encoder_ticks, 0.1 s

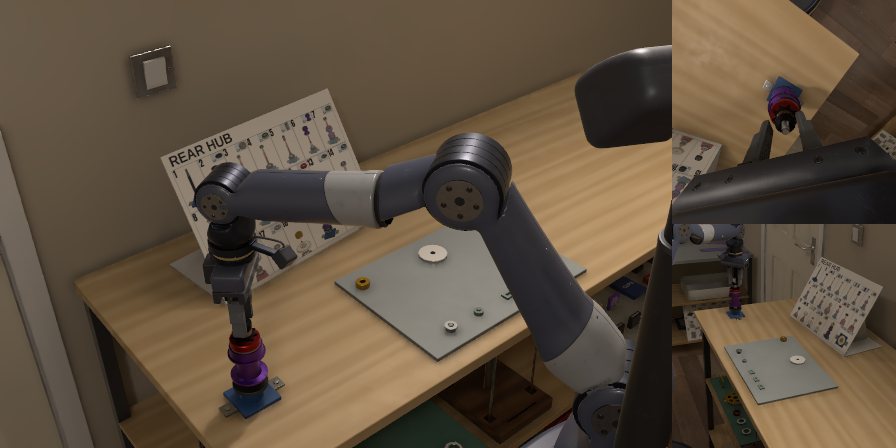R joints -35 41 55 0 84 167, 510 316 163, -1 0 -100, -74 68 1, 36. Torso joints 426. Base. Camera -348 741 938, 69 -49 -54, -60 -80 -4
1651,2520,2671,2053,3002,3952,36,426,0,0,2048

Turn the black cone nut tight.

1651,2521,2670,2053,3004,3950,37,426,0,0,2048
